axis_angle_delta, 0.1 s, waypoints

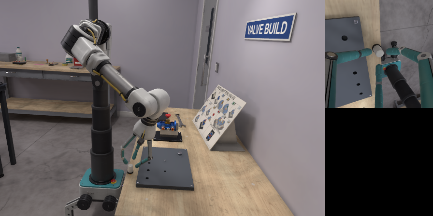R 299 -646 944, -28 19 -94, -77 53 34, 36, tips 0 -24 199, 21 12 200, -22 13 200. Base. Camera 395 -1433 1431, 1 95 -31, 100 1 6

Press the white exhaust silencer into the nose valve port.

position: -0.8 0.4 -2.2; gripper: 3.6; index: 0.0 0.0 0.0; middle: 0.0 0.0 0.0
base: 0.0 0.0 0.0
